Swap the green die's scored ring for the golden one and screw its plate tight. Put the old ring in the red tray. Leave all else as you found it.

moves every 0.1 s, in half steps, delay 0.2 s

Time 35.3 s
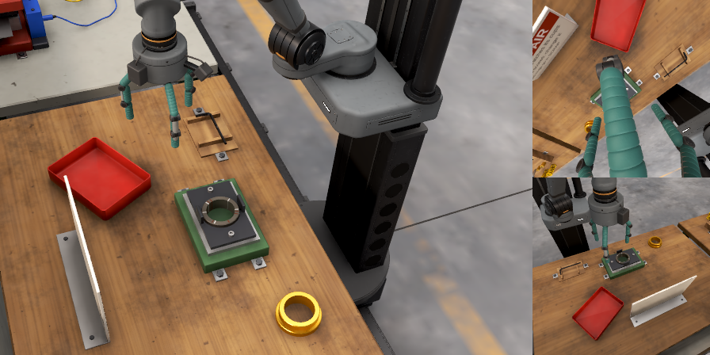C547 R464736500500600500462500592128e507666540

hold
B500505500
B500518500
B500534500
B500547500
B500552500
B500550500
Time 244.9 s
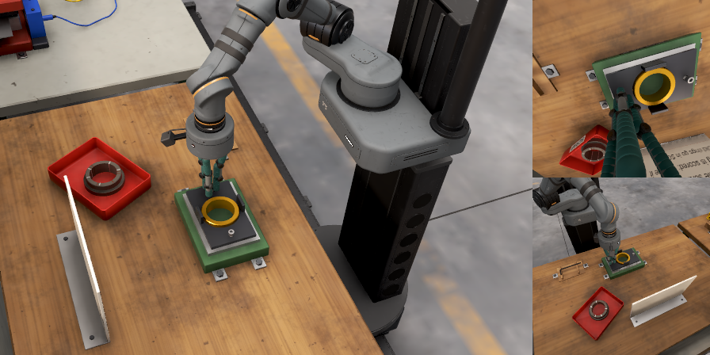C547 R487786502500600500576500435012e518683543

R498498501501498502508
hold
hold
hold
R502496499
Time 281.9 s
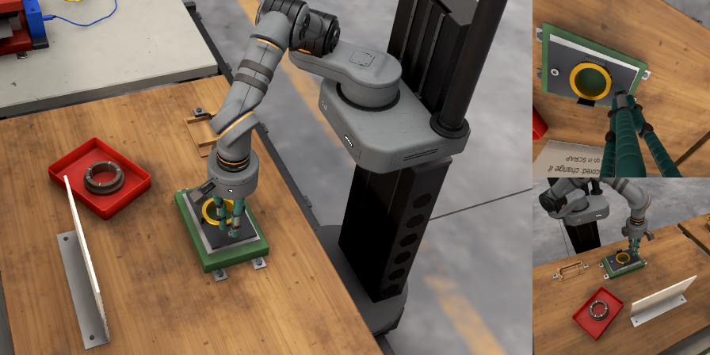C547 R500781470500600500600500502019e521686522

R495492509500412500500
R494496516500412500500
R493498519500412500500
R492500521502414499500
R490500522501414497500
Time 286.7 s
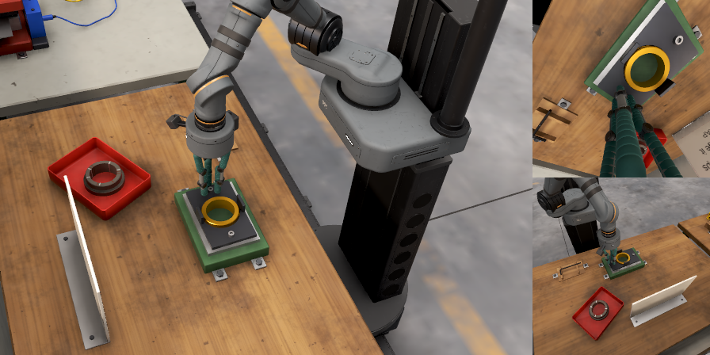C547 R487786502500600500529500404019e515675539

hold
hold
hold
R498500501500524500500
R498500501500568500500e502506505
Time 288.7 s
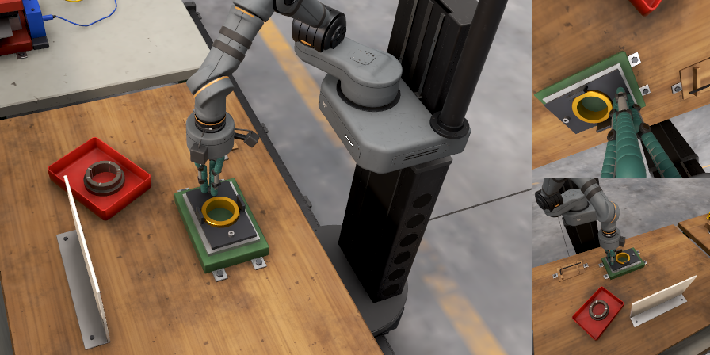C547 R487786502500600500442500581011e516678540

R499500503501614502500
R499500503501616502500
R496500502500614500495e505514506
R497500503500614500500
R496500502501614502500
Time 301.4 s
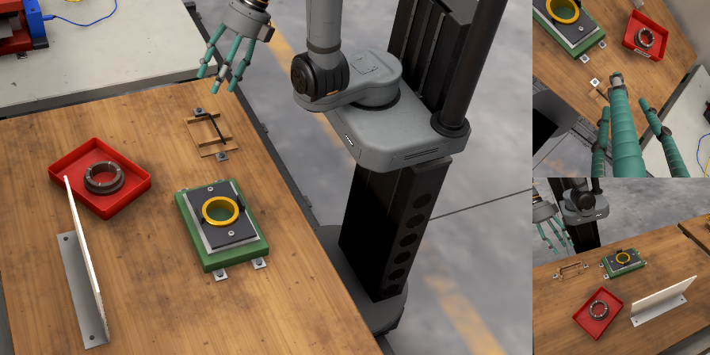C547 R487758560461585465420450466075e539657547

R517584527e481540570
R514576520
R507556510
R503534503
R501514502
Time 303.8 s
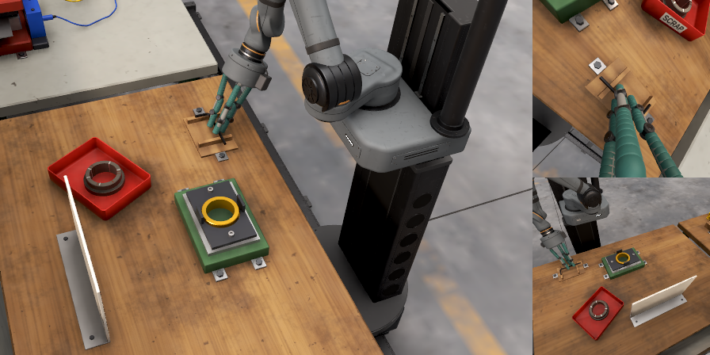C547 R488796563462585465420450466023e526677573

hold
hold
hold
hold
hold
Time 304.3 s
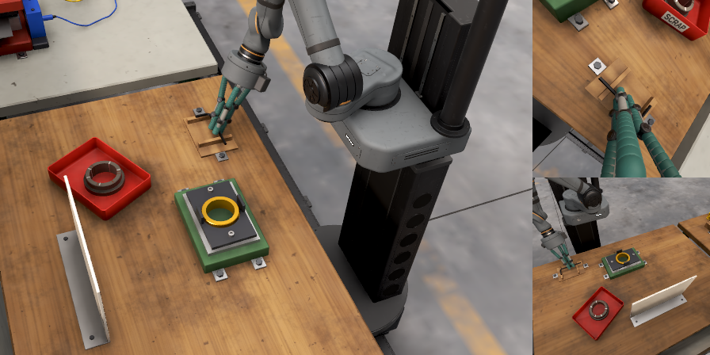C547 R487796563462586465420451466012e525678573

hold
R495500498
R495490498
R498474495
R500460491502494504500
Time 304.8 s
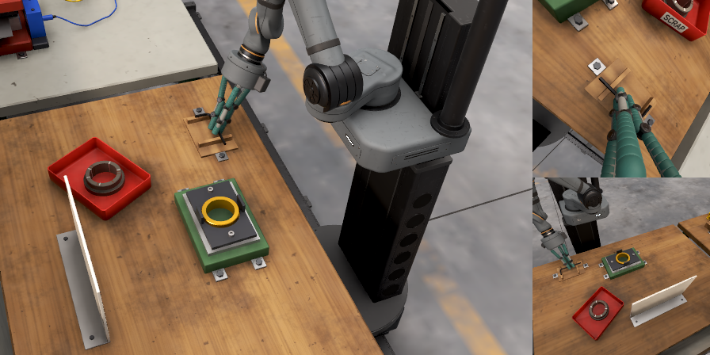C547 R487796563462585465420450466012e525678573

R498454481508460512500
R495456474515424519500
R493458470518412525500
R493458466515414528500
R494456463511414530500
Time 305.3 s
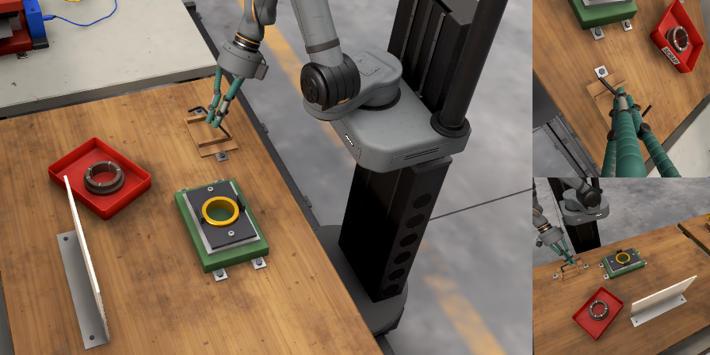C547 R486786558468585459444448436012e526671567

R495456465508416532500
R493458466504418533500e496502482
R493458466503418536500e491502484
R494458463502418539500
R492460464499420540500
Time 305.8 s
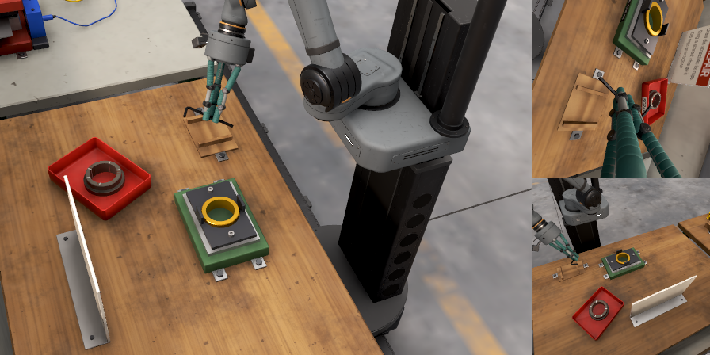C547 R484774549482582446521450416012e524669560

R491468460495420542500
R491478456493422543500
R490488450492422545500
R489496448489424549500
R489498446486424550500
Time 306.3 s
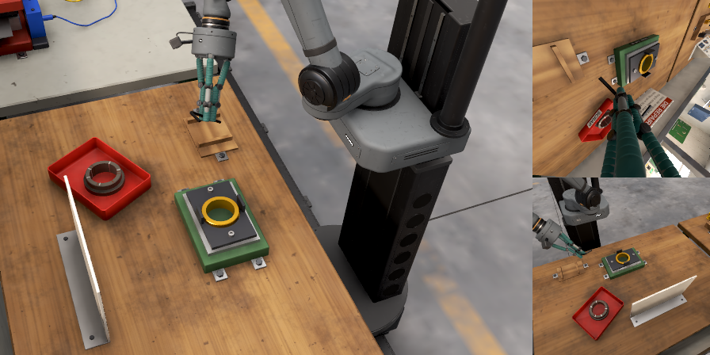C547 R482765538496577436587471459012e519669557

R489498446485428549500
R489500446482430552500
R490500445478430554500
R490498445476432555500
R489498446475434555500
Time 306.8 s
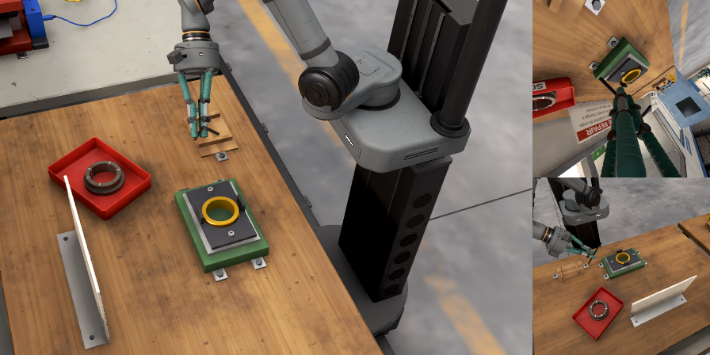C547 R479765523510568428595515527012e510673555

R489498446473436556500
R489498448471436557500
R489498446467438559500e464536479
R489498446464440560500
R490500445460442562500
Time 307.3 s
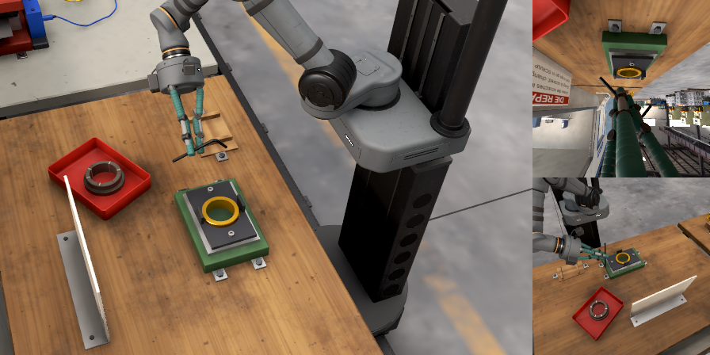C547 R477764508524558422544565562012e500680551

R491500447459444560500
R496508452465446549500
R503516454475446533500
R513526461487444519500
R522530470495444509500
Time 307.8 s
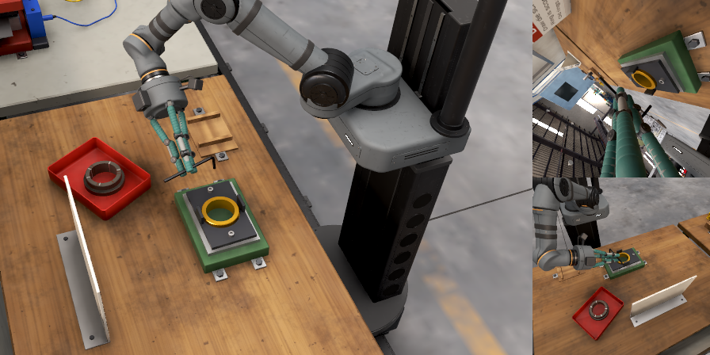C547 R475766493544547423471588537012e486692543

R522528481498444501500
R519524489499448498500
R514518492499460498500
R510512493499476498500
R507504497499488498500
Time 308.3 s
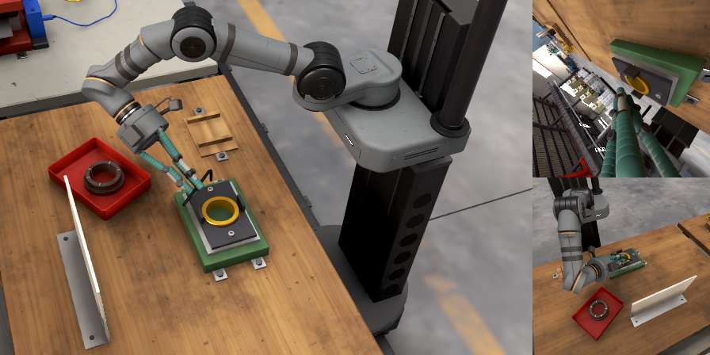C547 R480772488573547449456588518012e476704533

hold
hold
R498500501498502501500
R500500500
R500500500500500500500
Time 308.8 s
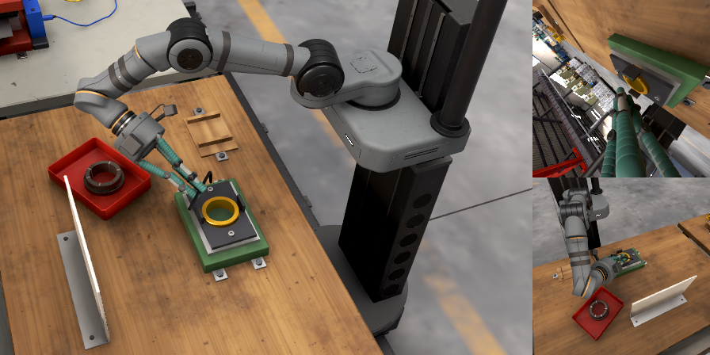C547 R481773488577546455455588513012e474709529

hold
hold
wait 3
R500508500
R500516500
R500522500501500502500
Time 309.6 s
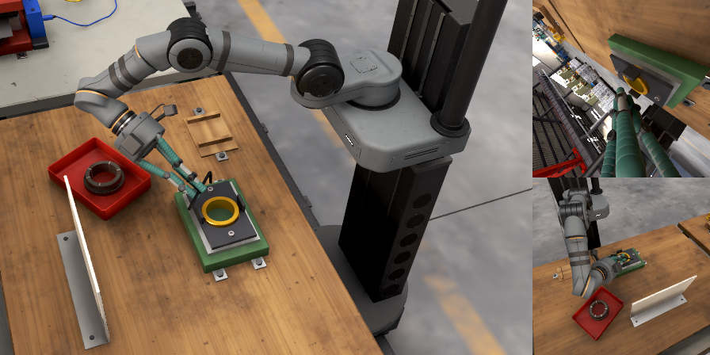C547 R481773488577546455455588513012e474709529

R498524501
R500520500
R500512500
R500504500
hold
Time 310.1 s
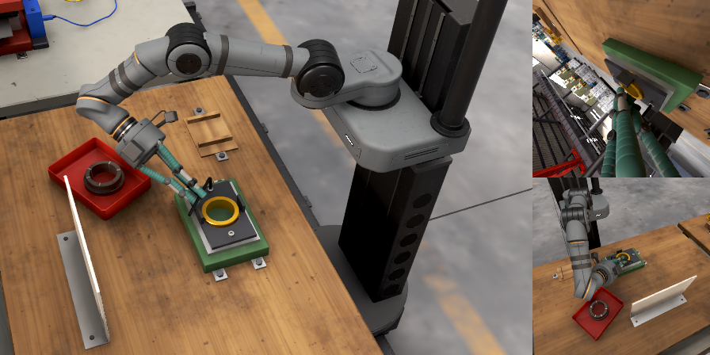C547 R481779488576546455455588514012e473713529

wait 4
R498502501
hold
R497500499
R499500498
R502500499500500500500
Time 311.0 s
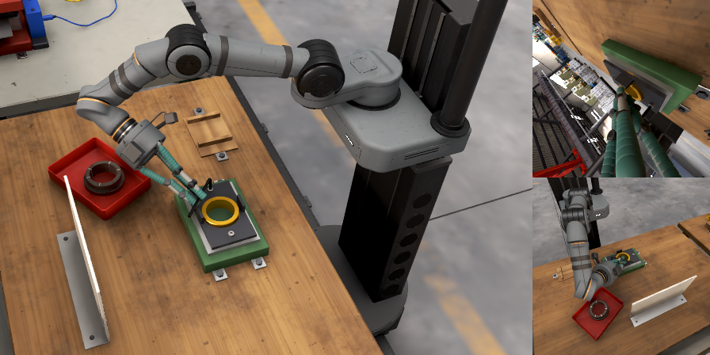C547 R481779488576546455455588514012e473713529

R503500501500504500500
R499500503500508500500
R494502507500510500500
R492502506500514500500
R489504505500520500500
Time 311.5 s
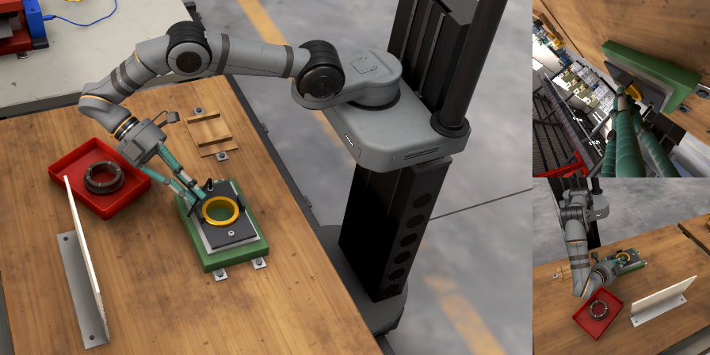C547 R481779488574546452455588516012e474712530

R488504508500522500500
R490502507501520502500
R494502505501512502500
hold
hold
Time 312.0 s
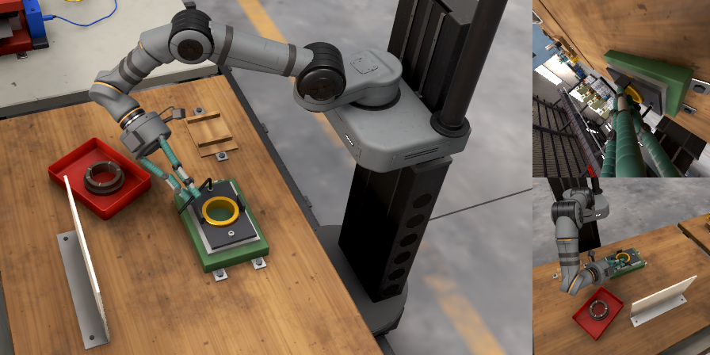C547 R478779489565546439459588524012e475708535

R494502507498512501500
R490502511498526501500
R486502513499530503500e523486527
R488502512501526502500e523484522
R494502507503516501500
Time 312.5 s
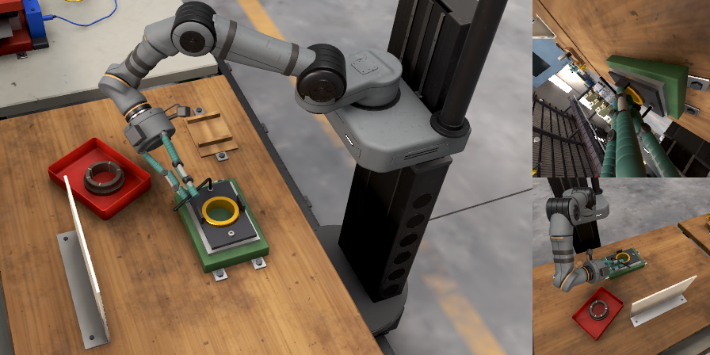C547 R476779490556545431463589528012e477706539

R497500503
hold
hold
R500502500
R499504503
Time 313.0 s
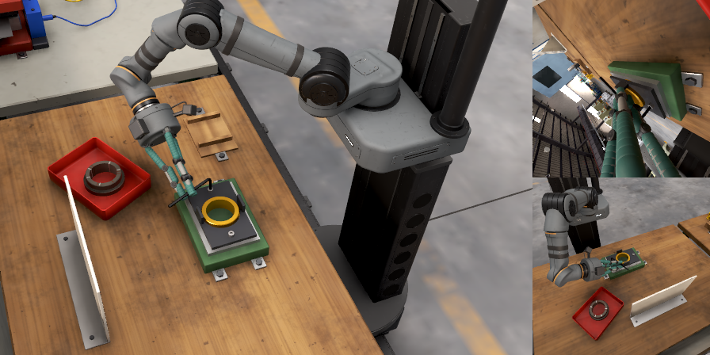C547 R475780492549546426465588532012e480703542

R495504509500512500500
R491502515500526500500
R489500520500532500500
R490502522500530500500
R490502526502530499500
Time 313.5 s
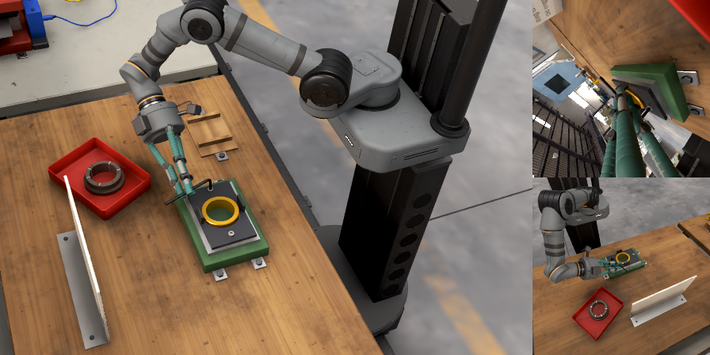C547 R474780494536546419471588537012e483701546

R491502528502532499500
R494502531502532499500
R496502530502528499500
R498502525502516499500
R500502520
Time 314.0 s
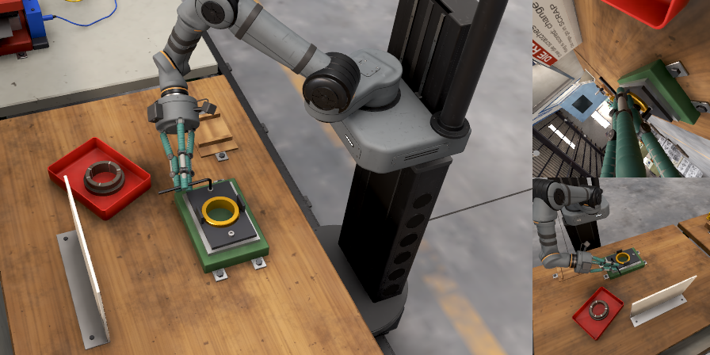C547 R472780498511545411483589543012e491696553

hold
hold
R501500508503490501500
R503500501503482501500
R504500494502480499500
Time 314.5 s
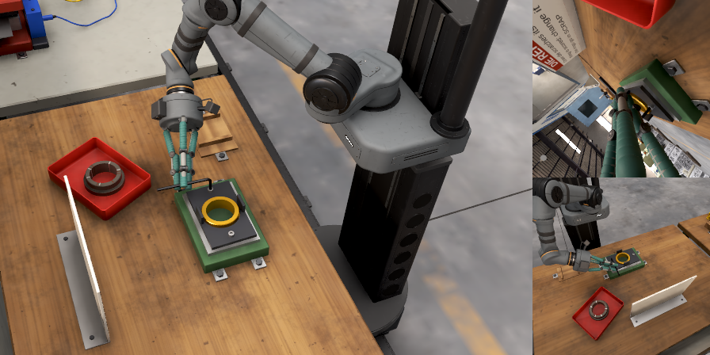C547 R472780498510545411484589543012e492696554

R504500489500482500500
R504498489501490502500
hold
hold
hold
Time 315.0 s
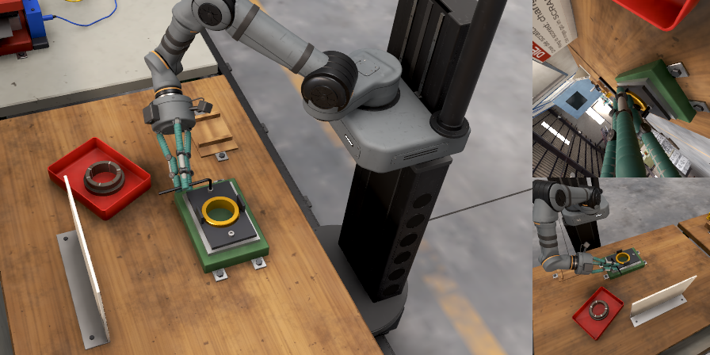C547 R472780496522547414478588542012e488697550

R499502498499500498510
R499500498499500498504
R500500500
hold
R500500500
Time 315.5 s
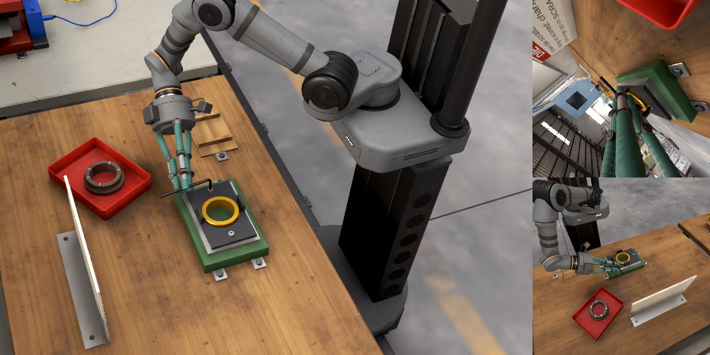C547 R472780496522546414478588542016e488697550

R495500498
R490500493
R482500490500498500500
R478500486
R476502485500498500500
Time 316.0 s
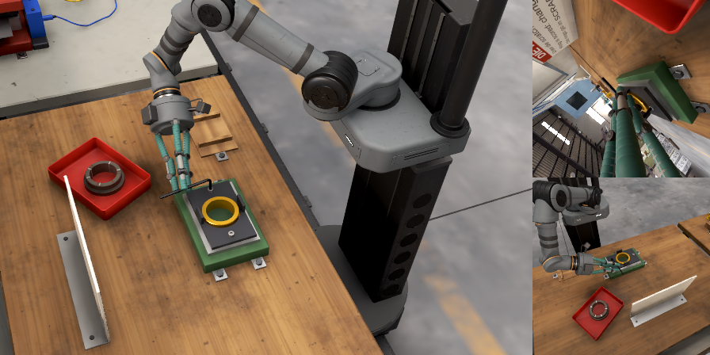C547 R470780495522546414478588542016e487698549

R478502486500498500500
R482500490499498498500
R486500493
R492500497500500500500
R497500499
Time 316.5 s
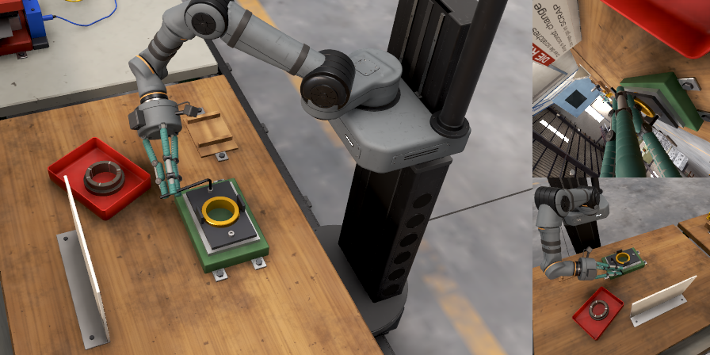C547 R466780492525546414478589541016e484700547

hold
R500500500500500500484
hold
hold
hold
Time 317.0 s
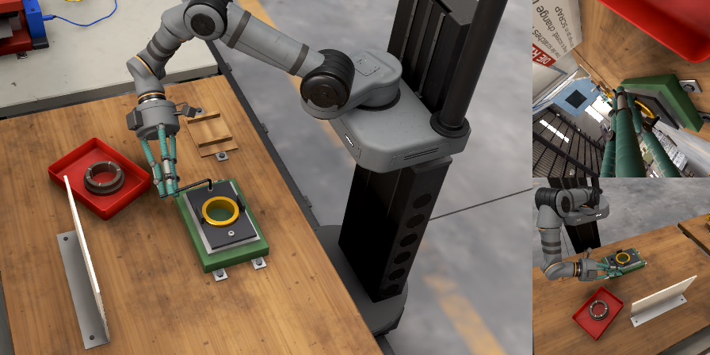C547 R465780492525546415478589541015e484701547

hold
hold
hold
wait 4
R498500505499508503500
R496502511497516503500
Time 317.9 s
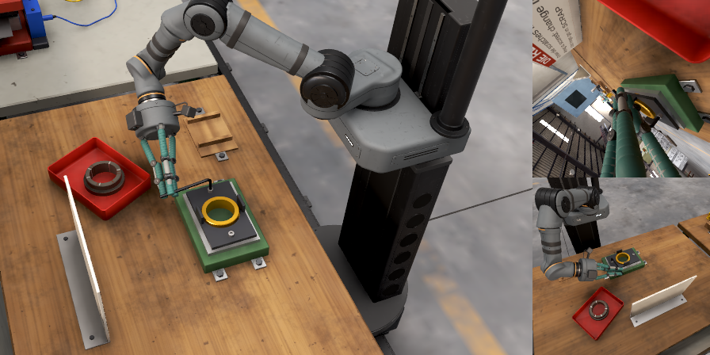C547 R465780492525546415478588541012e484701547

R494502520499524503500
R494502525501526502500
R494500529501528502500
R495502533503528501500
R498502538502530499500
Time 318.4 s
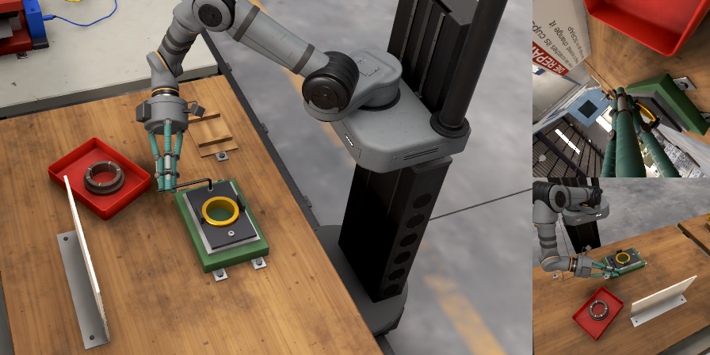C547 R463780496507545411484589543012e488698551

R500502539502528499500
R502502530502514499500
hold
hold
R503504512502498499500
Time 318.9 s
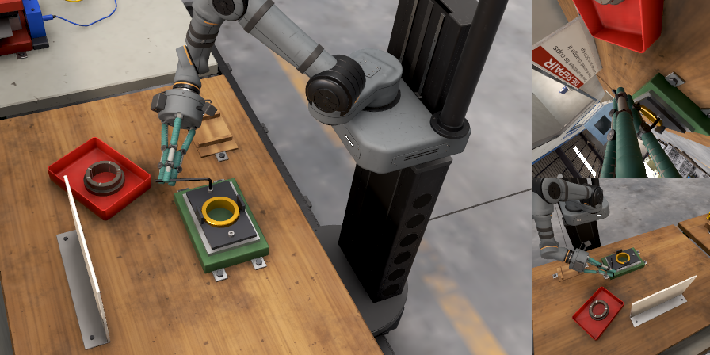C547 R463780501487545411494589546012e496694556

R502504514502500499500
R503502521502508499500
R503502527502518499500
R505502531502522499500
R507502530502520499500
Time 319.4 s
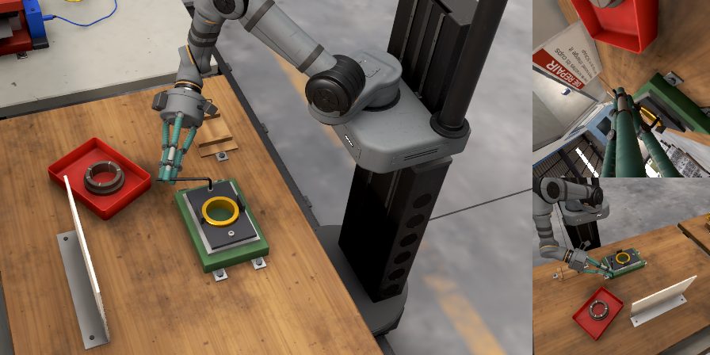C547 R463780503483544412497589546012e496694557

R506504524502512499500
Re515498504
hold
hold
R506502517502506499500
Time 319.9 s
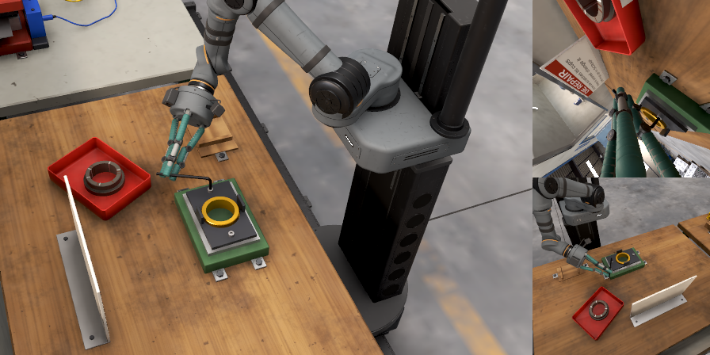C547 R463780506471544415503589545012e502692558

R508502523502514499500
R510502526502516499500
R509502524502514499500
R509502520502508499500
hold
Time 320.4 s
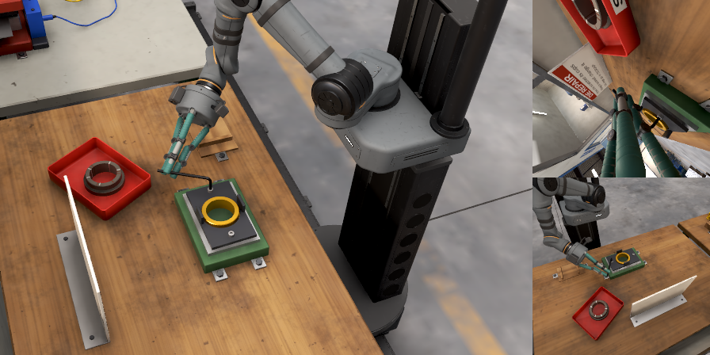C547 R463780508462544419508589545012e506691559

hold
R509502520502510499500
R513502529502522499500
R514502526502518499500
hold
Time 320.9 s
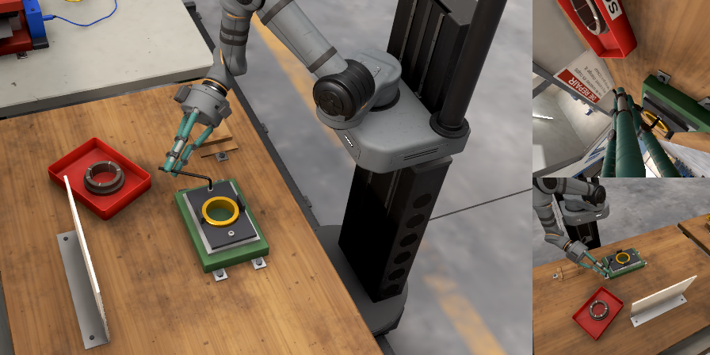C547 R464780511453544423512589544012e509690560

hold
R512504517501506497500
R515502524502516499500
R519502527504522498500
R518502525503522497500
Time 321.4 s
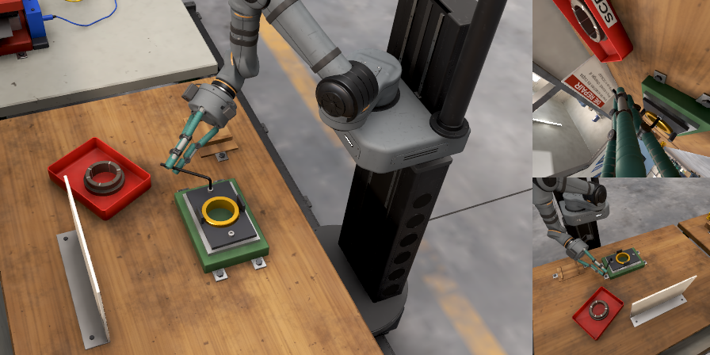C547 R465780512448544427515589543012e511689560

R520504524501520497500
R522504523501518497500
R517504519501512497500
hold
R511504510
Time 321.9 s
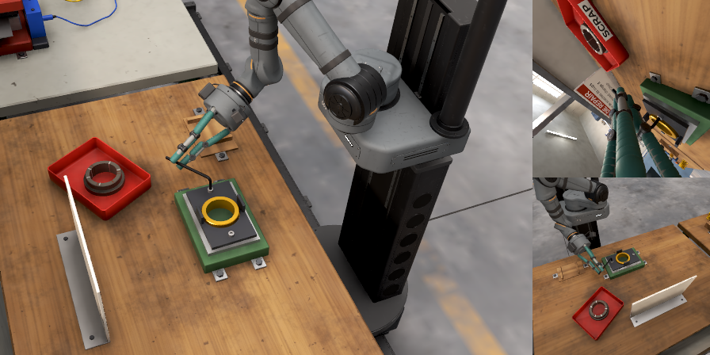C547 R467780516435544439523589539012e518688560

hold
R510504508
R505502502502494499500
R498500496503490501500
R492498488503486501500
R490498483503484501500
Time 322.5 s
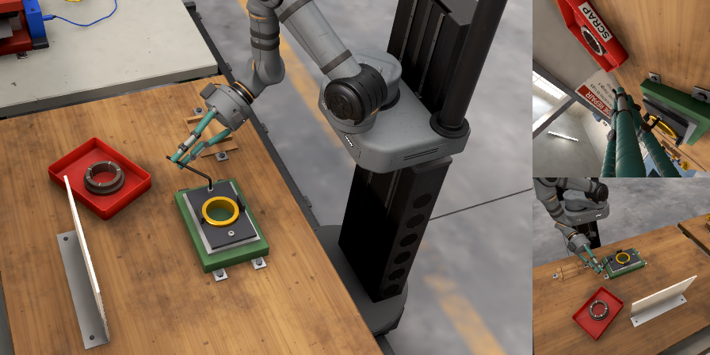C547 R467780516435544438523589539012e518688560

hold
R496500495
hold
hold
R497500499500500500510
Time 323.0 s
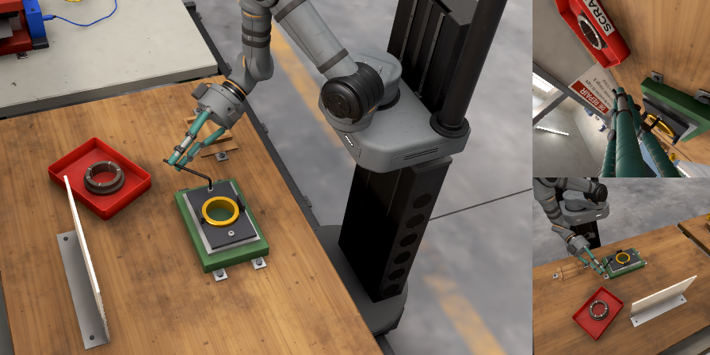C547 R466779514441545433519588543012e515688559

R497500499500500500505
R500500500
hold
R500500500
R497502497499496498500
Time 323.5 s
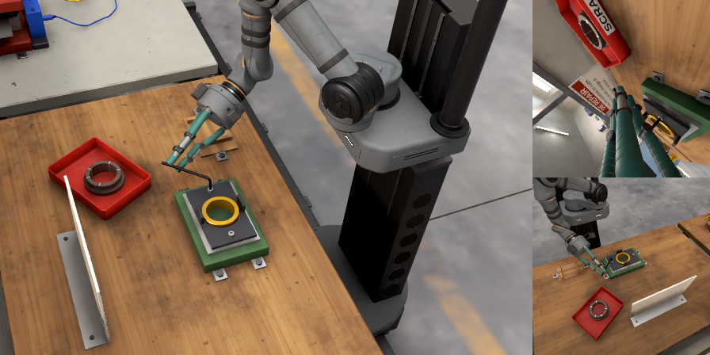C547 R466779514441545433519588543017e515688559

R496502495498490496500
R497502497498488495500
R497502497498490495500
hold
R499500498498498501500
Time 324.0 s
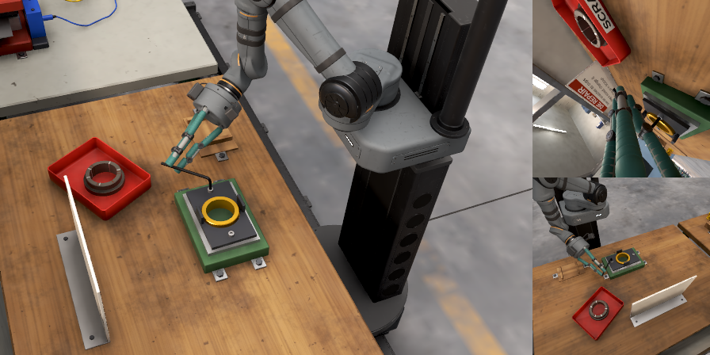C547 R465780513446546430519588543017e513688559

R500500500
R500500500500500500483
hold
R500500500
hold
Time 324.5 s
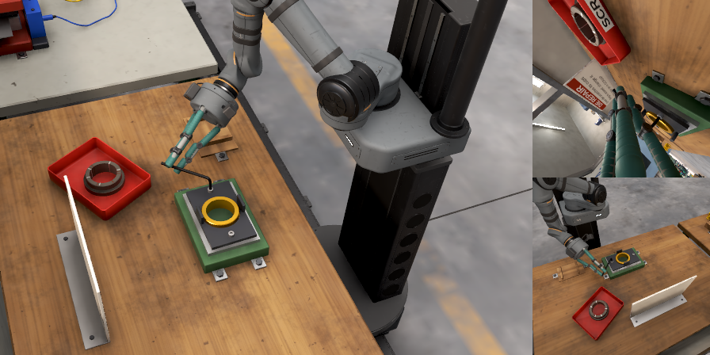C547 R465780513448546428519589543016e512688560

hold
hold
hold
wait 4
R502500505502508504500
R506500508502516505500
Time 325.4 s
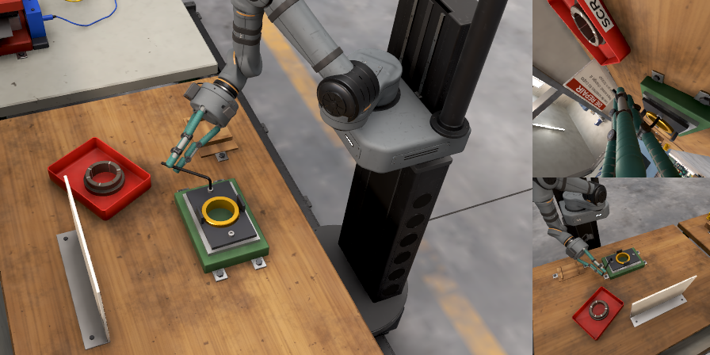C547 R465780513448546428519588543012e512688560

R508500512502518504500
R511502515501514502500
R511502515500512500500
R513502514502510499500
R512502512502506499500
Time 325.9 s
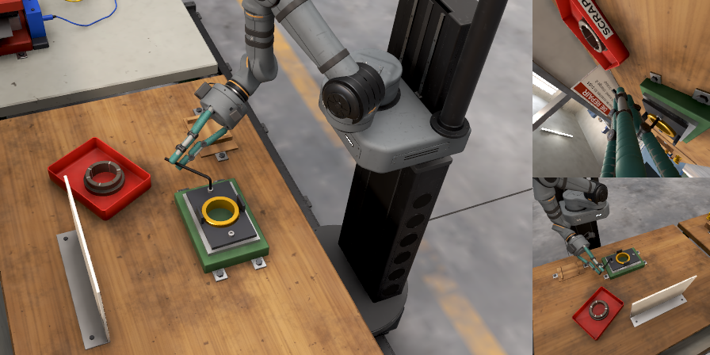C547 R466780516438545436521589541012e516688560

hold
hold
R505500502501494497500
R498500496502486499500
R493498490502482499500
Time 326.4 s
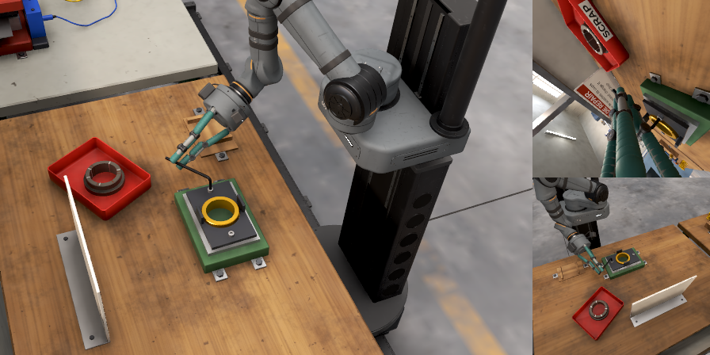C547 R467780516436545437522589540012e517688560

R492498486500482500500
R493498490
R496500495
hold
hold
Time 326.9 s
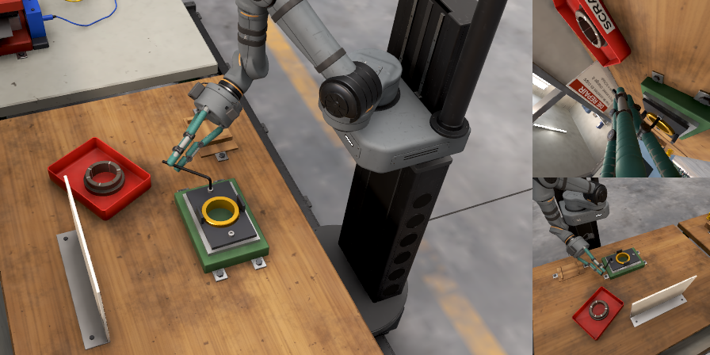C547 R465779514444545431518588543012e514688560

R498500501500500500510
R498500501500500500505
hold
hold
hold
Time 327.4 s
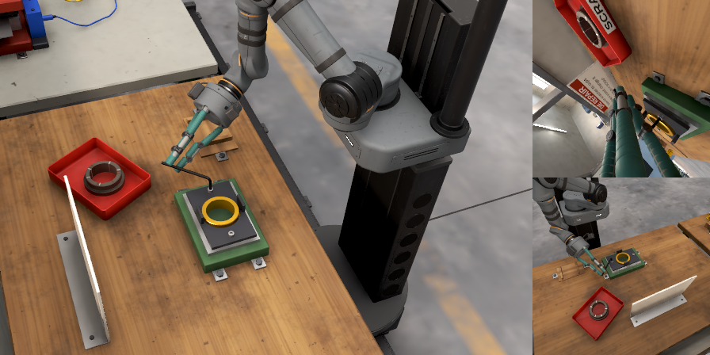C547 R465779514444545431518588543017e514688560

R501502497499496498500
R498502496498492496500
R496502495498492496500
R496502495498492496500
R498502496
hold
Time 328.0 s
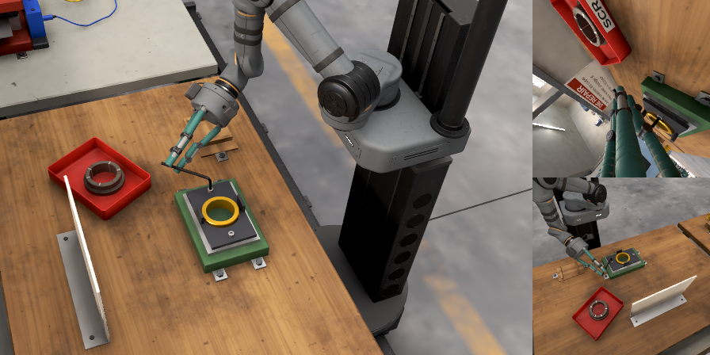C547 R464780513448546428518588543017e511688560

hold
R500500500500500500483
hold
hold
hold
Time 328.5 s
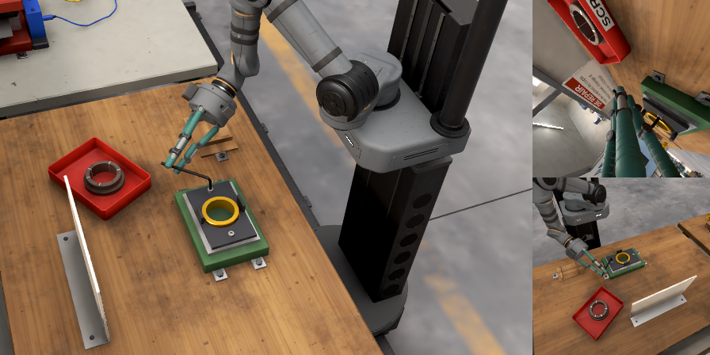C547 R464780512450546427518588543014e511689560

hold
hold
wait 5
R502500505501508502500
R505500511502516504500
R508500514502518504500
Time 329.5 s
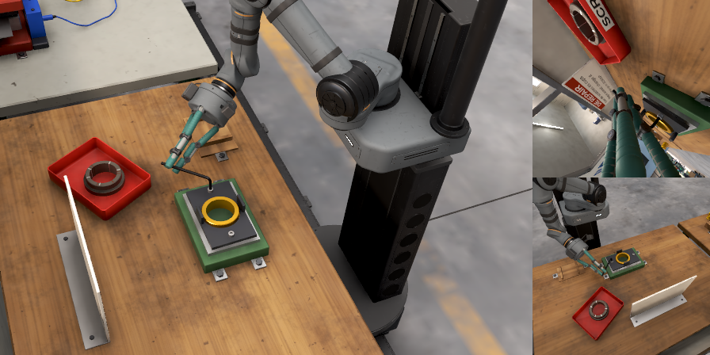C547 R464780512450546427518588543012e511689560

R510502513501514502500
R511502515500512500500
R513502514502510499500
R511502510502506499500
hold
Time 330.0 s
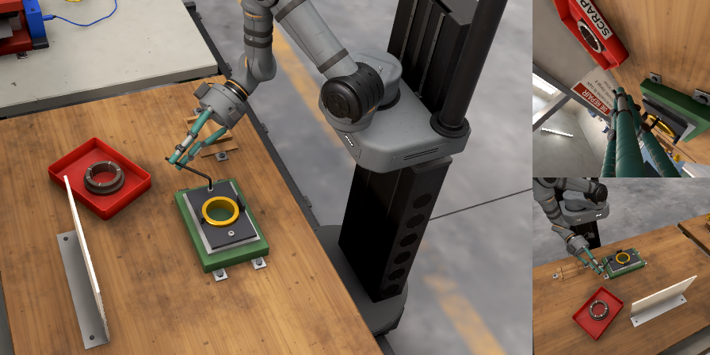C547 R466780516438545436522589540012e517688561

hold
R511502510502506499500
R516502515502512499500
R516502515502510499500
R513504514501504497500
